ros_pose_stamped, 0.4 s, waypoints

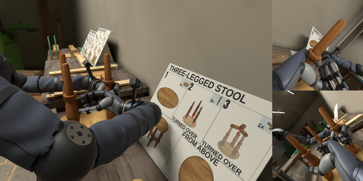R 401 -50 162, -92 38 -13, 36 92 12, 62, tips 15 8 125, 21 85 126, 4 85 125, -11 75 122, -28 88 109. L 502 -28 148, -43 -89 -14, -88 45 -14, 26, tips 20 8 122, 19 -34 74, 6 -31 77, -8 -26 79, -20 -38 104. Base. Camera 260 -635 437, 47 80 -37, 86 -51 -2
right_pose: {position: {x: 0.4014, y: -0.0497, z: 0.1621}, orientation: {x: -0.100, y: -0.744, z: -0.169, w: 0.639}}
right_gripper: {position: 0.0618}
right_thumb: {thumb_x: 0.0153, thumb_y: 0.0084, thumb_z: 0.1247}
right_index: {index_x: 0.0207, index_y: 0.0852, index_z: 0.1257}
right_middle: {middle_x: 0.0039, middle_y: 0.0853, middle_z: 0.1254}
right_ring: {ring_x: -0.0113, ring_y: 0.0748, ring_z: 0.1220}
right_little: {little_x: -0.0277, little_y: 0.0880, little_z: 0.1093}
left_pose: {position: {x: 0.5018, y: -0.0279, z: 0.1481}, orientation: {x: 0.353, y: -0.667, z: 0.387, w: 0.529}}
left_gripper: {position: 0.0257}
left_thumb: {thumb_x: 0.0201, thumb_y: 0.0081, thumb_z: 0.1218}
left_index: {index_x: 0.0193, index_y: -0.0338, index_z: 0.0738}
left_middle: {middle_x: 0.0060, middle_y: -0.0314, middle_z: 0.0767}
left_ring: {ring_x: -0.0080, ring_y: -0.0255, ring_z: 0.0790}
left_little: {little_x: -0.0197, little_y: -0.0383, little_z: 0.1040}
base: {forward: 0.0000, left: 0.0000, turn_left: 0.000}

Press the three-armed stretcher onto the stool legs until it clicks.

right_pose: {position: {x: 0.3222, y: -0.0127, z: 0.1523}, orientation: {x: -0.080, y: -0.744, z: -0.159, w: 0.644}}
right_gripper: {position: 0.0620}
right_thumb: {thumb_x: 0.0154, thumb_y: 0.0083, thumb_z: 0.1247}
right_index: {index_x: 0.0207, index_y: 0.0854, index_z: 0.1257}
right_middle: {middle_x: 0.0039, middle_y: 0.0854, middle_z: 0.1254}
right_ring: {ring_x: -0.0140, ring_y: 0.0947, ring_z: 0.1201}
right_little: {little_x: -0.0278, little_y: 0.0882, little_z: 0.1094}
left_pose: {position: {x: 0.5031, y: -0.0353, z: 0.1457}, orientation: {x: 0.366, y: -0.655, z: 0.399, w: 0.527}}
left_gripper: {position: 0.0031}
left_thumb: {thumb_x: 0.0226, thumb_y: -0.0109, thumb_z: 0.1222}
left_index: {index_x: 0.0203, index_y: -0.0368, index_z: 0.0688}
left_middle: {middle_x: 0.0056, middle_y: -0.0323, middle_z: 0.0709}
left_ring: {ring_x: -0.0090, ring_y: -0.0245, ring_z: 0.0710}
left_little: {little_x: -0.0182, little_y: -0.0366, little_z: 0.1032}
base: {forward: 0.0000, left: 0.0000, turn_left: 0.002}
